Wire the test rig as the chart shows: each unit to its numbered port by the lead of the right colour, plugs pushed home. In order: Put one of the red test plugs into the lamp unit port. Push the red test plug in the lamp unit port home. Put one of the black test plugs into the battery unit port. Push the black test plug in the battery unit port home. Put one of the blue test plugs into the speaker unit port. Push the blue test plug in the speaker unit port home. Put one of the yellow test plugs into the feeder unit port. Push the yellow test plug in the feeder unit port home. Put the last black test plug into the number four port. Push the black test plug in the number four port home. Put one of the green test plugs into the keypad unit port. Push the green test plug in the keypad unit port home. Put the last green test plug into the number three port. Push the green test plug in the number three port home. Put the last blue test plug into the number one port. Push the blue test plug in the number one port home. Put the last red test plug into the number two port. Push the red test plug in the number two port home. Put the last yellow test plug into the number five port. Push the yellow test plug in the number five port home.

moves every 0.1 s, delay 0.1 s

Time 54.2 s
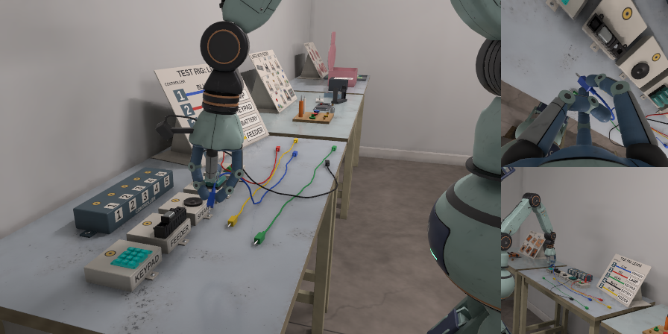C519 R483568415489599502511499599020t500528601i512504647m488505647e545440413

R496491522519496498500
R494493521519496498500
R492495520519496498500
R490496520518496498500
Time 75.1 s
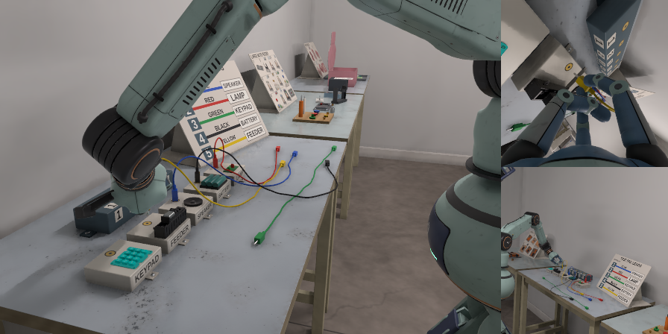C519 R452575420488564576490423563018t500528601i511501645m488502646e520475390

R500510500
R500508500
R500507499
R500507499
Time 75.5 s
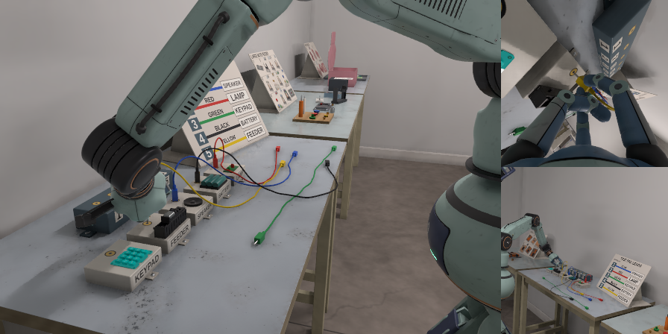C519 R452579420489564576489423563018t500528601i511501645m488502646e519478389

R500507499
R500508500
hold
hold
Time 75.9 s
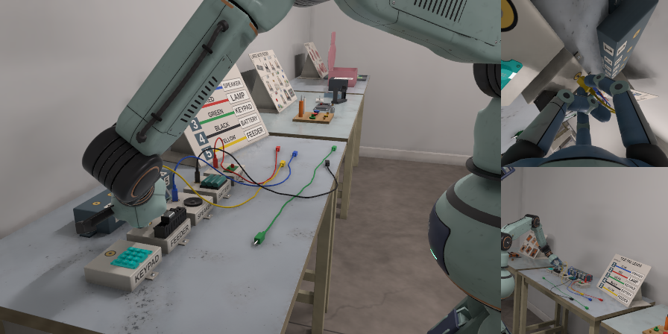C519 R452581420489564576489423563018t500528601i511502645m488503646e518480389

hold
Rt500501501i503503499m498503499
Rt500500499i508505499m492505499
R500503501i508504499m492504499
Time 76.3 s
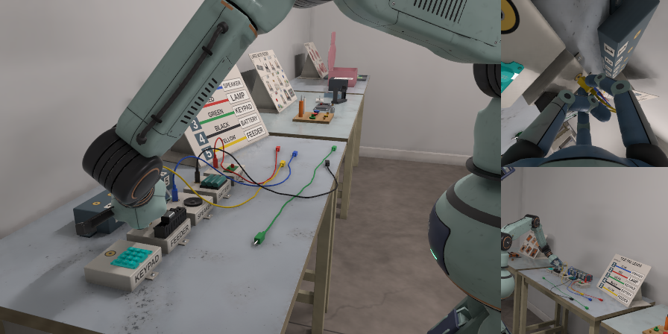C519 R452581420489564576489423563021t500528602i512504645m487505646e518480389

Ri508504498m491504499
Ri505504501m496503501
Ri501503502m500502501
Rt500500501i498502503m502501502
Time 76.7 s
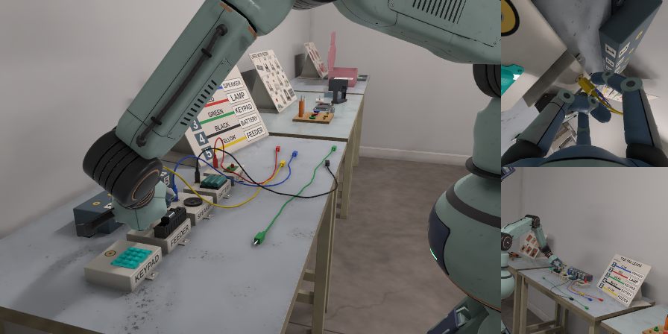C519 R452582420489564576489423563033t500528600i521509644m479509646e518481389

Rm503501501
Rt500500502
hold
hold
R500495500495500499500
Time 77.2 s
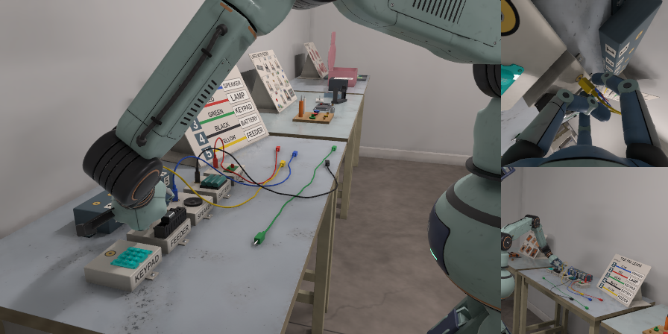C519 R452582420489564576489423563031t500528602i519510647m482511647e518481389

R500491500490500499500
R500488501488500499500
R500490501489501499500
R499493501493501499500
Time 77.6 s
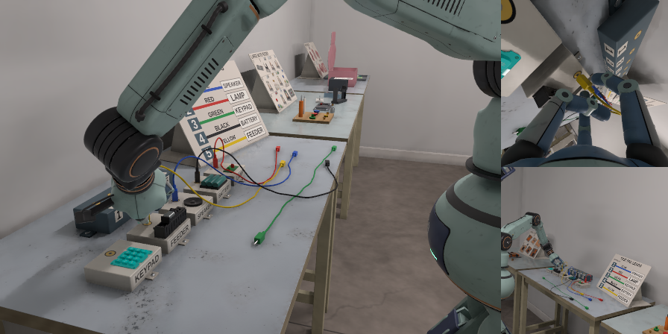C519 R452579420489573568488431572031t500528603i518510647m482511647e520474392

hold
hold
hold
Ri492496500m508495500
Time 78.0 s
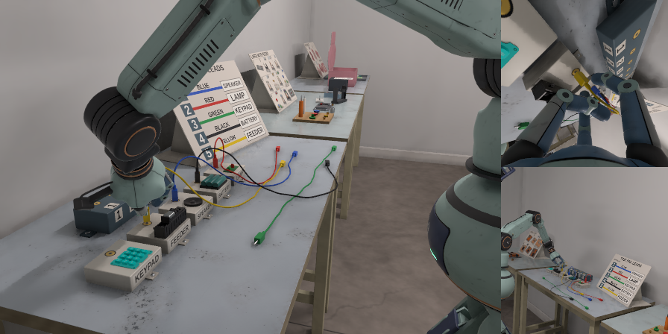C519 R452577420491577563489436576031t500528603i518510647m482511647e521472394

Ri490495499m510494499
Ri489494498m511494498
Ri491495497m509495497
Ri490494496m510494496
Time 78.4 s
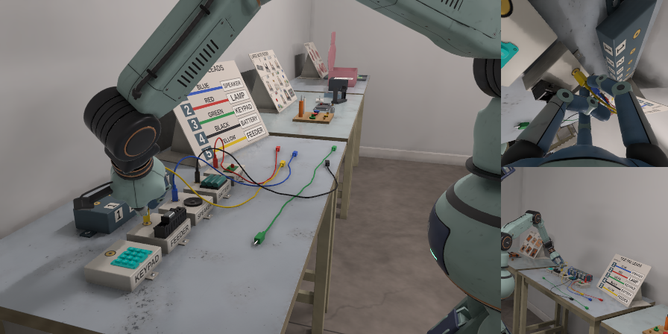C519 R452577420491577563489436576018t500528603i510506646m490506647e521472394

Ri487494495m514493494
Ri486495494m515494492
Rt500500498i484496492m518495490
Ri481496490m520496489
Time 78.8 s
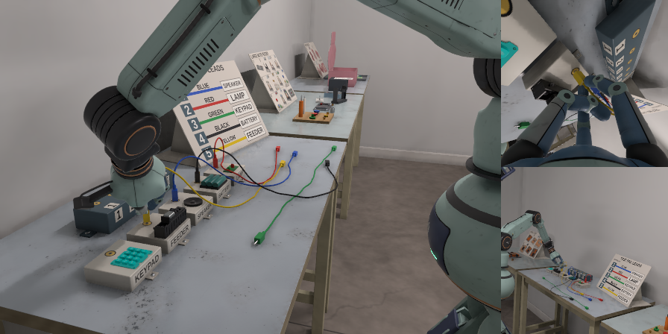C519 R452577420491577564489436576015t500528603i509503647m491502647e521472394

Rt500500498i479498488m521498488
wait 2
R500504500
R500507500
R500509500
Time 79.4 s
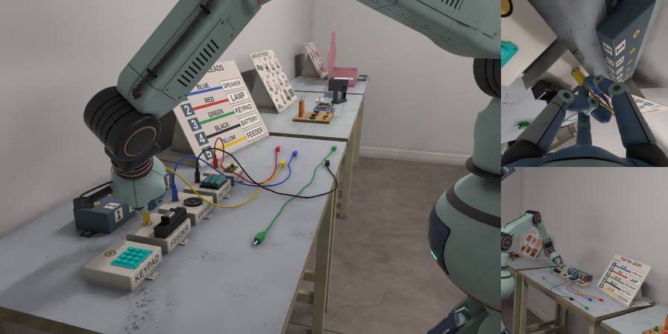C519 R452577420491577564489436576015t500528600i509504646m492503646e521472394

R500511500t500500502i491496495m508496495
R501512501i487492492m511493493
R501513501t500500499i485489490m515488490
Ri484490489
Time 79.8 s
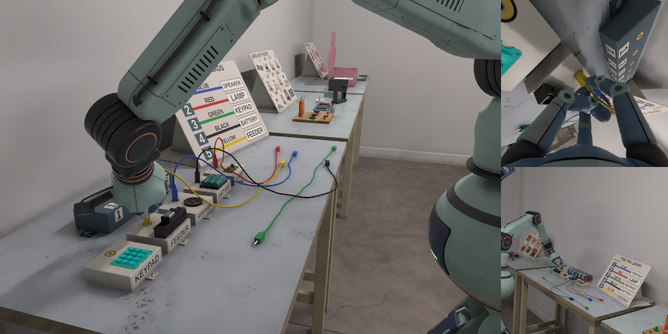C519 R452580420490576564489435576017t500528602i509506646m491506646e520473394

Ri484489489m514488490
R500506501
R500503502
R500501502
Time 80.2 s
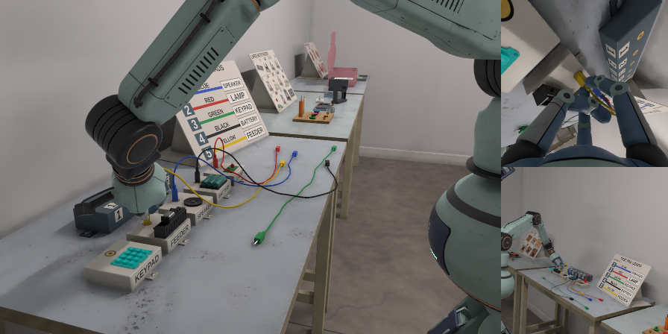C519 R452579420490576564489435575016t500528600i509504646m491504645e520474394

R500499501
R500499500
Rt500500503i493502499m507502499
Ri488504497m512504498
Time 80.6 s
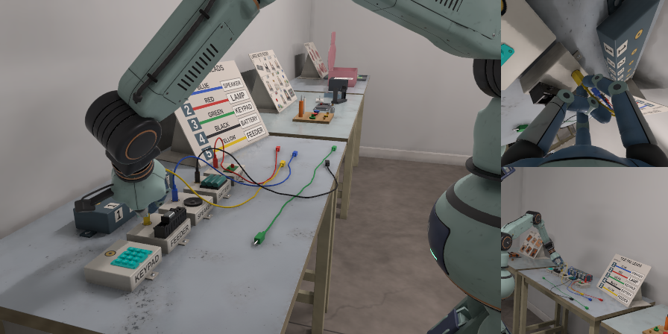C519 R452579421491577564489436576015t500528600i509500645m491500645e520473394

Rt500500499i483505495m516506496
R500501501i480503493m520504493
Ri479501490m521501490
Ri499508497m502508497
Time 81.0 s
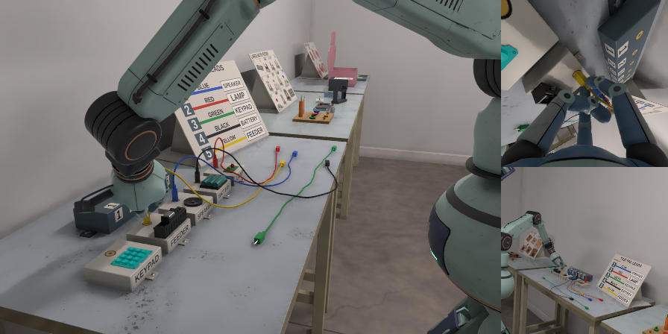C519 R452579420491577563489436576017t500528600i509506648m491506648e520473394

Rt500500501i505510499m495511499
Ri506509499m495509499
Rt500500502i510505500m490504500
Ri506497501m494497501
